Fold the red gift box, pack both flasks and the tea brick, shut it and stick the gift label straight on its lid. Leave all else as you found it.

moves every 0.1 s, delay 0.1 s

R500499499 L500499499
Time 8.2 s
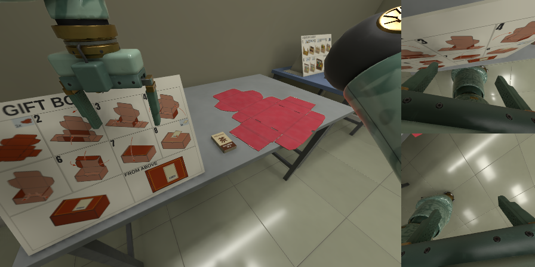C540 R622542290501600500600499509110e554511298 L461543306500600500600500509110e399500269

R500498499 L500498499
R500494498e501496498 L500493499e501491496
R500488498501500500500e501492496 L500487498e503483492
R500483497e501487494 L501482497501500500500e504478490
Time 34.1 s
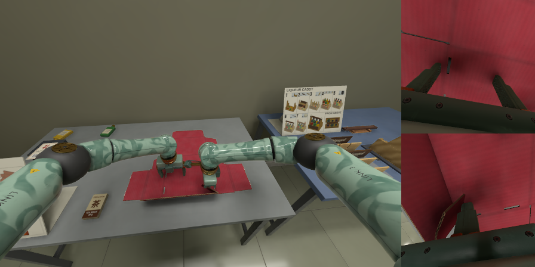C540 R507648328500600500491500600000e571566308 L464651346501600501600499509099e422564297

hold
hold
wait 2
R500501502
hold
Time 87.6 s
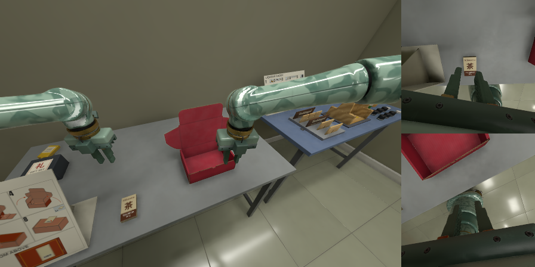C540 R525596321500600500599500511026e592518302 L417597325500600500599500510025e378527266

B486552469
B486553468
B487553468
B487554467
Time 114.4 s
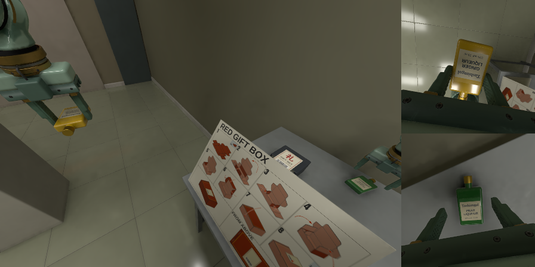C540 R668623322513599505539500408085e633545257 L417551321494599513590500543057e376515259

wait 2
R500508499500504500500
R499517498500507500500
R499521497500508500500
R499520497501508501500
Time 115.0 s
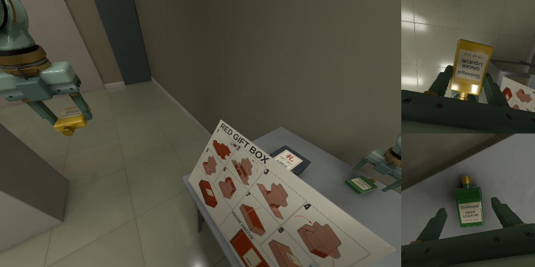C540 R668627322514599504534499406085e632546259 L417551321494599513590500543057e377515259

R499517498
R500513499500501500500
R500507500
hold
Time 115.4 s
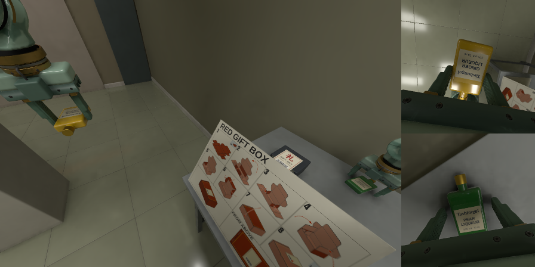C540 R668635321513599504526500404085e631548261 L417551321494599513590500543057e376515259

R500499499
R500499499500500500460
R500499500500500500460
R500499500500500500460
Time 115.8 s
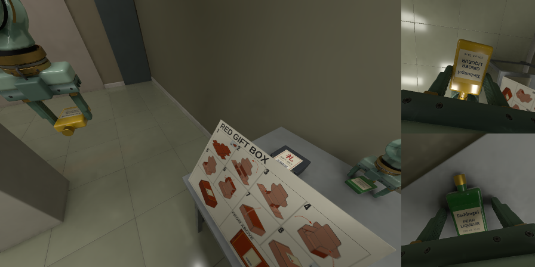C540 R668635321513599504526500404085e631548262 L417551321494599513590500543057e376515259

R500499499500500500460
R500499499500500500490
R500499500500500500490
R500498500500500500490
R500493499
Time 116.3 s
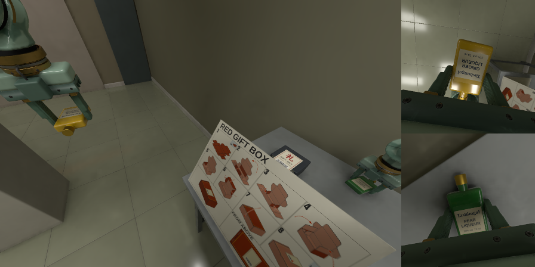C540 R668635321513599504526500404058e631548262 L417551321494599513590500543057e376515259

R500486499
R500476500
R500468499
R500478499
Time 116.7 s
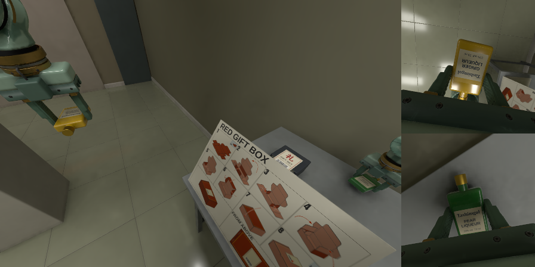C540 R668629321513599504527500404058e632546259 L417551321494599513590500543057e376515259

R500492500
R500499500
hold
R500496499500499500500
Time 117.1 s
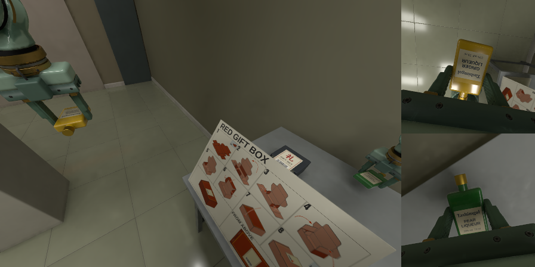C540 R668624321513599503526500404058e633545257 L417551321494599513590500543057e376515259

R498483499500495500500
R496469499500490500500
R490460498500488500500
R484457497500488500500
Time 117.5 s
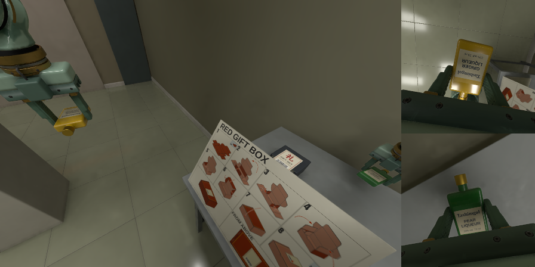C540 R667617321513599505534500406058e634544253 L417551321494599513590500543057e376515259

R475457497500488500500
R465459496500488500500
R455463495500488500500
R448468494499488500500
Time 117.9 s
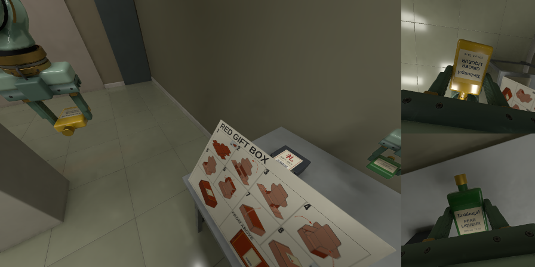C540 R656599320512599508551500414058e636544245 L417551321494599513590500543057e376515259

R443471494499487501500
R440472494499487501500
R439472493499488501500
R438472493499488501500
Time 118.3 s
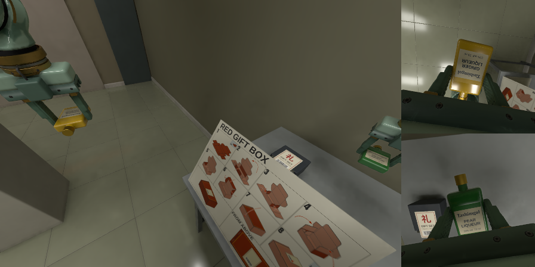C540 R632585318511599510567500425058e636543242 L417551321494599513590500543057e376515259

R438472494499487501500
R438472494499487501500
R439473493499487501500e493483525 Le501500500
R441474493499488501500
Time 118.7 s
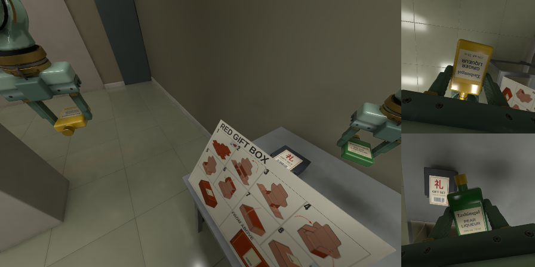C540 R606573315509599512580500439058e635540249 L417551321494599513590500543057e376515259

R444474493500488501500
R447476494500487501500
R451478494499487501500
R455480494499487501500
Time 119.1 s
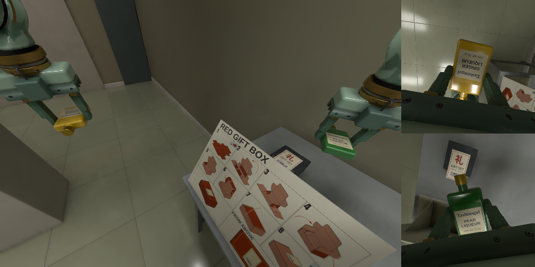C540 R582562313507599513590500456058e630530261 L417551321494599513590500543057e377515259

R459482495499488501500
R466484495499489501500
R480490497500493500500
R493497499500497500500
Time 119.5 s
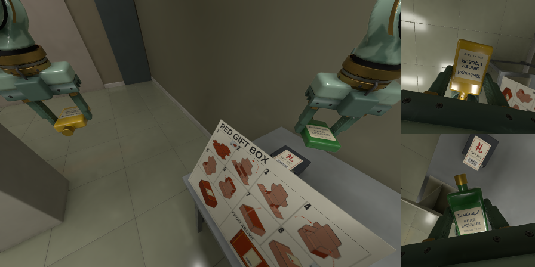C540 R565554311504599513596500472058e623521270 L417551321494599513590500543057e377515259

R499500499
hold
R500498499 L500498499
R500493498e500490496 L500493498e501491497
